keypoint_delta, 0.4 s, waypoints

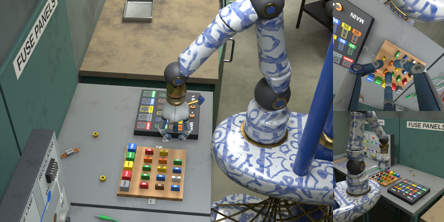R 41 1083 1071, 1 100 1, -8 1 -100, 27, tips 0 -21 146, 18 11 147, -19 11 146. Base. Camera 1212, 1 68 74, 100 -1 0

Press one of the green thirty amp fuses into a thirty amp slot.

R513560467501500494501499503t500500500i500500500m500500500 B500500500
